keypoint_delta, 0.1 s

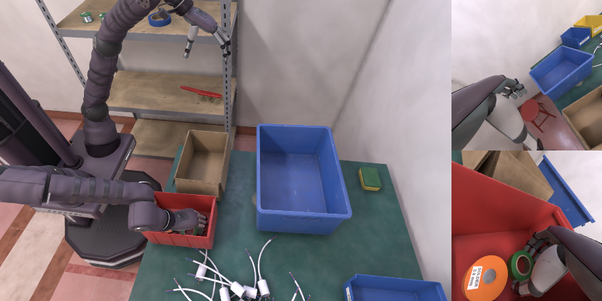R -152 906 357, 8 99 -11, 85 -1 53, 58, tips 15 4 140, 22 78 141, 4 77 140, -13 70 136, -27 73 121. L -79 466 788, 0 100 0, -99 0 13, 114, tips 15 24 137, 21 -109 141, 4 -109 140, -13 -110 136, -28 -111 118. Camera 933, -2 78 63, 100 2 0

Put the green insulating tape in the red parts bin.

R500500500486501491514500509t500492499i500509500m500509500r500514500l500515500 L500500500500500500500500500
